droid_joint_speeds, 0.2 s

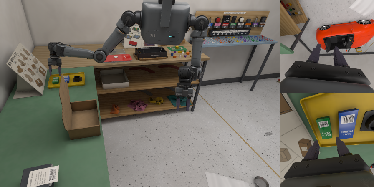R joints 14 32 83 69 32 -99 -135, 155 -815 903, 27 -5 -96, -32 94 -13, 56. L joints 16 4 -18 105 -17 -94 34, 559 127 971, 46 2 -89, 1 100 3, 44. Torso joints 485. Base. Camera 1406 -97 1632, -83 -2 -56, -6 100 5

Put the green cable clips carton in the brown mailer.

[0.04, 0.24, 0.13, -0.54, -0.14, 0.13, 0.03, 0.41, 0.00, 0.00, 0.01, 0.00, 0.00, 0.00, -0.01, 0.53, 0.000, 0.000, 0.000, 0.00]
